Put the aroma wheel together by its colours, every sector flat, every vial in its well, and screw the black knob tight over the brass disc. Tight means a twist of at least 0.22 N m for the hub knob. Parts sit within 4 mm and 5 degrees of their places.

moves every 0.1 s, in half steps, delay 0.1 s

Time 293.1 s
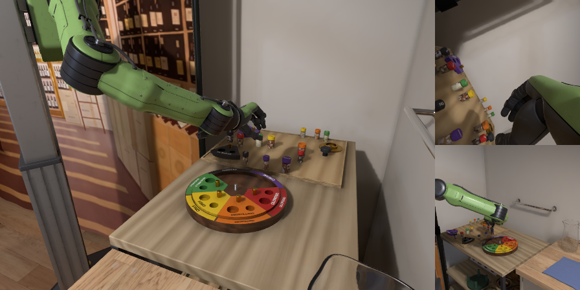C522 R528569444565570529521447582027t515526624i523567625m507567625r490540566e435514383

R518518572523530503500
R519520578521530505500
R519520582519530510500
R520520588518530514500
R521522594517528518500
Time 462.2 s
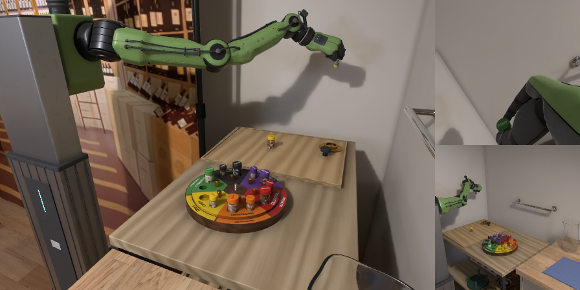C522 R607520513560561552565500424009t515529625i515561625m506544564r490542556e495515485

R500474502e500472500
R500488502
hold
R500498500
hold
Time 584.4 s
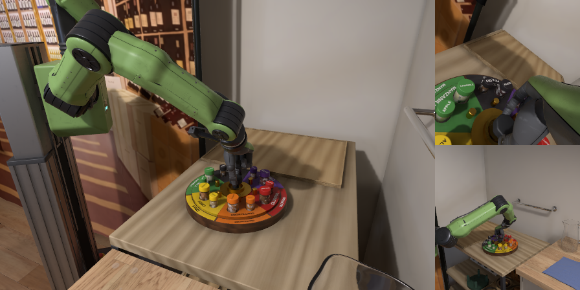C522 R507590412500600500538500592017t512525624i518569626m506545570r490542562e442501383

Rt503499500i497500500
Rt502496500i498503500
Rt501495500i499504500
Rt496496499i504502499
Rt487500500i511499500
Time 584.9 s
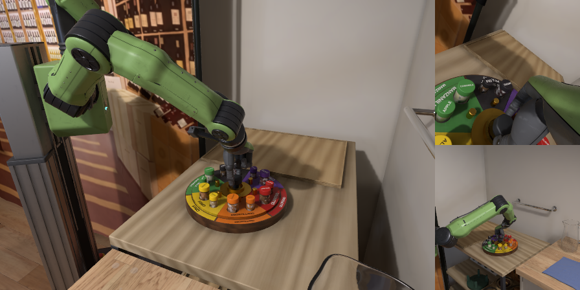C522 R507590412500600500538500592023t517521625i514573626m506545570r490542562e442501382

Rt481506500i517494500
Rt483509500i515492500
Rt492510499i507491499
Rt503512499i499490498
Rt509513499i493487497
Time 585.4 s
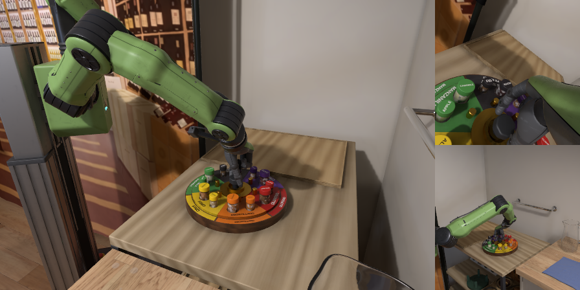C522 R507590412500600500539500592009t496530624i533563625m506545570r490542562e442501383

Rt511508500
Rt511506500i494491498
Ri493492497
Rt512506499i492492497
Rt513507498i491492496
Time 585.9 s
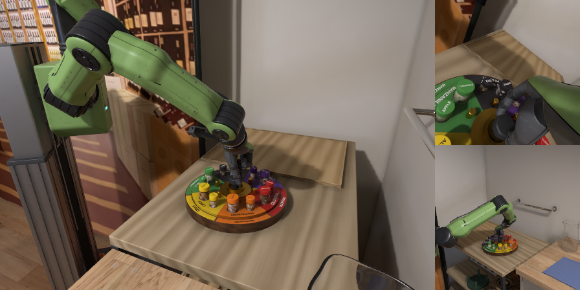C522 R507590412500600500538500592008t500531624i530563626m506545570r490542562e442501383

R500502500t514508497i491491496
Rt514510497i492490496
Rt513511497i493489497
Rt511513497
Rt506499500i497500500
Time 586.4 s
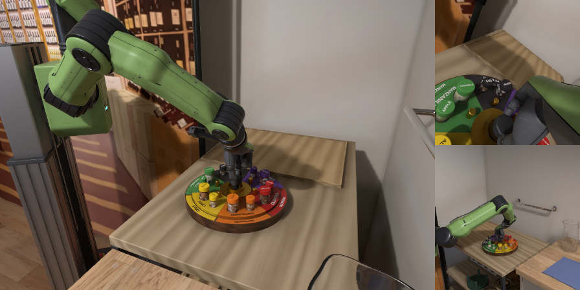C522 R507590412500600500538500592017t513525624i517569625m506545570r490542562e442501383

Rt503497500i498502500
Rt503495500i499504500
Rt499496500i501503500
Rt490498500i508501500
Rt483504500i516496500
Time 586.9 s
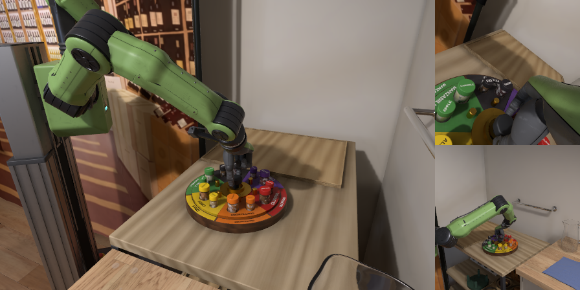C522 R507590412500600500539500592024t516520625i515573626m506545570r490542562e442501382

Rt481509500i517492500
Rt489510499i511491499
Rt499511499i502490499
Rt507512499i494488498
Rt509512499i492487497
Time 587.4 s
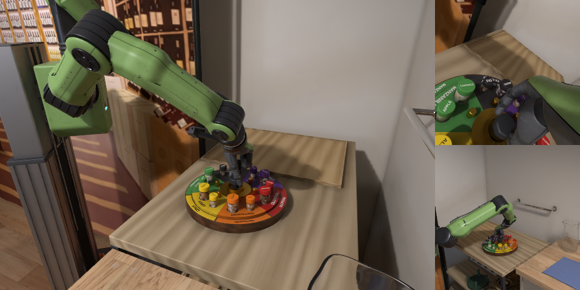C522 R507590412500600500539500592007t497532624i533562625m506545570r490542562e442501383

Rt511507500i494491497
Ri494491497
Rt512506499i493492497
Rt513507498i492492496
Rt514508498i491492496
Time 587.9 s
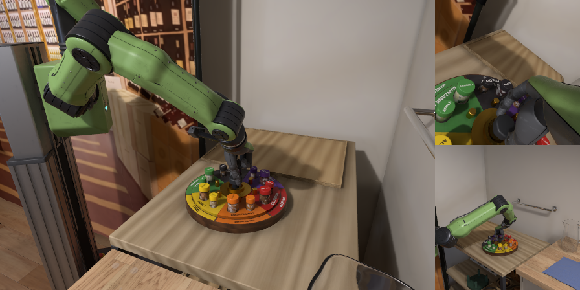C522 R507590412500600500538500592009t501530624i529563626m506545570r490542562e442501383

Rt514509497i491491496
Rt514510497i492489497
Rt512512497i494488497
Rt510513497
Rt504498500i497501500
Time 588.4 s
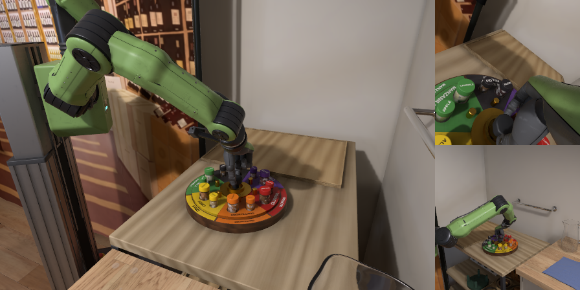C522 R507590412500600500538500592017t514525624i516569626m506545570r490542562e442501383

Rt502495500i498503500
Ri499503500
Rt494497500i505502500
Rt485501500i513498500
Rt481507499i518494499
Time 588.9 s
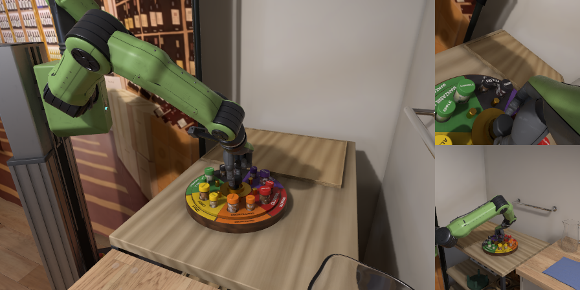C522 R507590412500600500538500592024t513520625i518573626m506545570r490542562e442501382

Rt484509499i514492499
Rt494510500i505491499
Rt504511500i497489499
Rt510513499i493487497
Rt511508500
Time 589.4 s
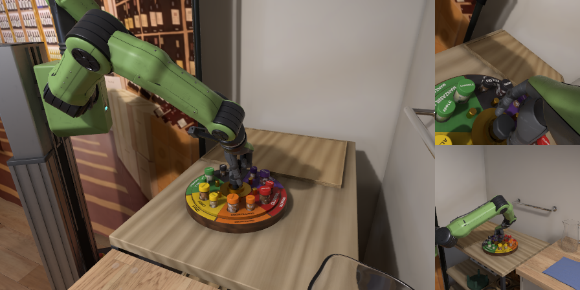C522 R507590412500600500539500592006t498532624i532561625m506545570r490542562e442501383

Rt511507500i494491498
Rt512506499i493492497
Rt512506499i491492497
Rt514507498i491492496
Rt514509497i491491496
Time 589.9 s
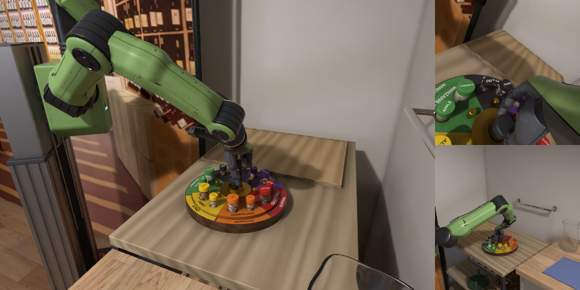C522 R507590412500600500538500592011t502528624i527565626m506545570r490542562e442501383

Rt514511496i492490496
Rt512512497i493488497
Rt510513497
Rt505499500i497500500
Rt503496500i499503500
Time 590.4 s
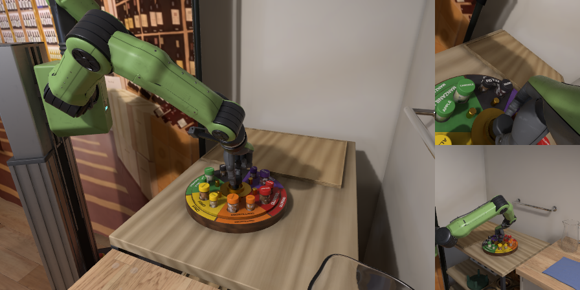C522 R507590412500600500538499592017t515525624i515569626m506545570r490542562e442501382

Rt502495500i499504500
Rt497496500i502502500
Rt489499500i510500500
Rt482505500i517495500
Rt482509499i517492499
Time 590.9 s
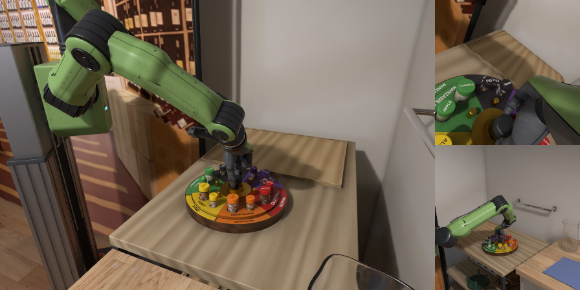C522 R507590412500600500539500592023t510520625i522572626m506545570r490542562e442501382

Rt490510499i509491499
Rt500511500i499490499
Rt508512500i493488498
Rt510512499i493488497
Rt511507500i494491497
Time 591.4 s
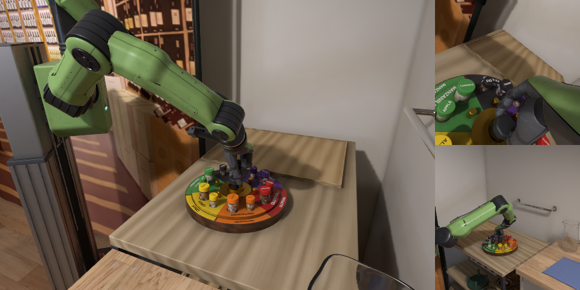C522 R507590412500600500538500592005t498533624i532561625m506545570r490542562e442501383

Rt511506499i494492497
Rt511505499i492492497
Rt512506498i492492496
Rt513507497i491491496
Rt514509497i492490496
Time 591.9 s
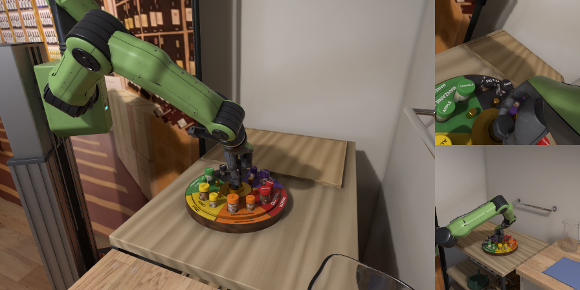C522 R507590412500600500538500592012t504528624i526565626m506545570r490542562e442501383

R500500500t513511497i493489497
Rt511512497i495488497
Rt509513497
Rt504498500i498501500
Rt502495500i499504500
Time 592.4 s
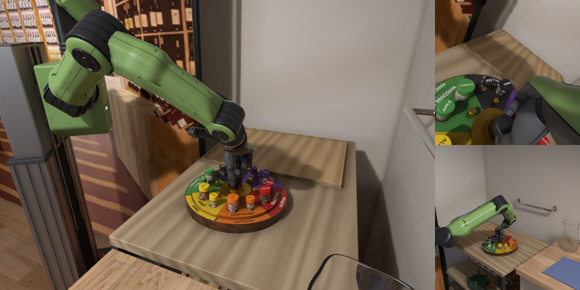C522 R507590412501600500538500592017t516525624i515569626m506545570r490542562e442501382

Rt500495500
Rt492497500i506502500
Rt484502500i514497500
Rt481507500i518492500
Rt487510499i513491499
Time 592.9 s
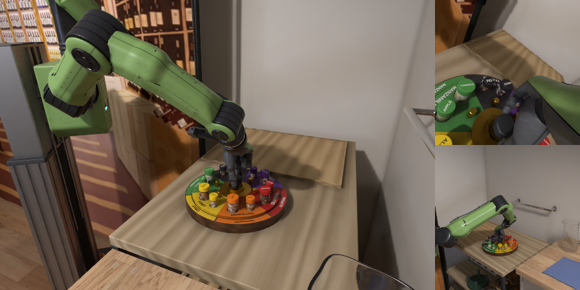C522 R507590412500600500539500592022t505521625i525571626m506545570r490542562e442501382

Rt497511500i504491499
Rt505512500i495489498
Rt509512499i492487497
Rt511507500i494491498
Rt511507499i494491497
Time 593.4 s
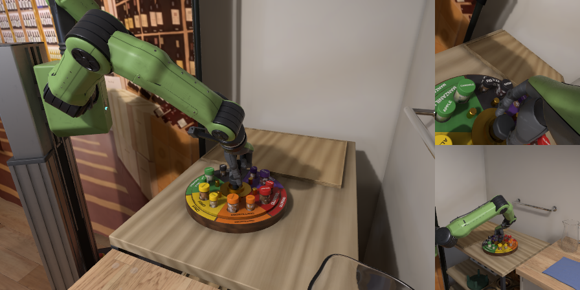C522 R507590412500600500539500592006t498532624i532561625m506545570r490542562e442501383

Rt512507499i493492497
Rt513507498i492492496
Rt513508498i491492496
Rt514509497i491491496
Rt513511497i492490497
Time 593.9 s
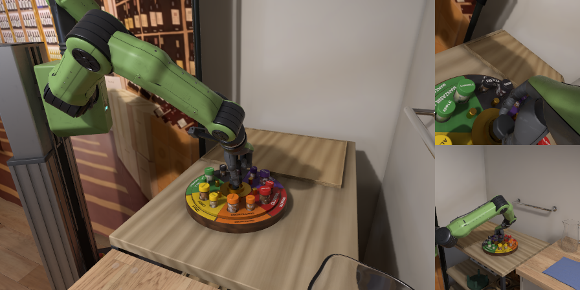C522 R507590412500600500538500592014t505527624i524566626m506545570r490542562e442501382

Rt512512497i493488497
Rt510513496
Rt504499500i497500500
Rt502496500i499503500
Rt501495500i500504500
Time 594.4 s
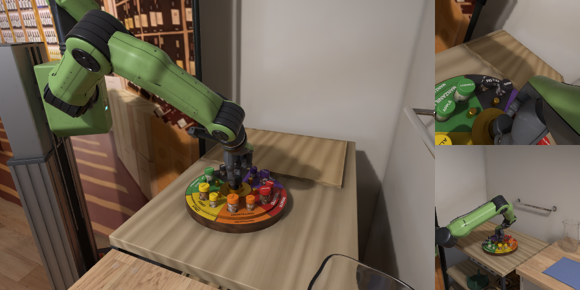C522 R507590412500600500538499592019t516524625i514570626m506545570r490542562e442501382

Rt496497499i504502499
Rt487500500i512499500
Rt481506500i517494500
Rt483509500i515492500
Rt492510499i507491499
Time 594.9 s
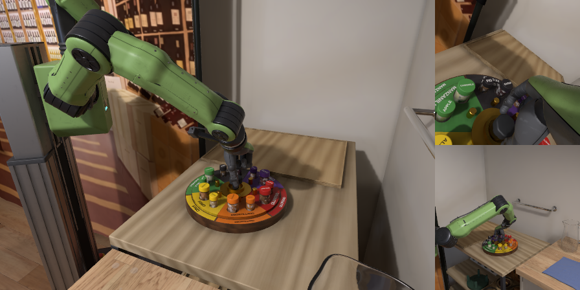C522 R507590412500600500539500592019t501523625i530569626m506545570r490542562e442501382

Rt503511499i499489498
Rt509513499i493487497
Rt511508500i493490498
hold
Rt511506499i493492497
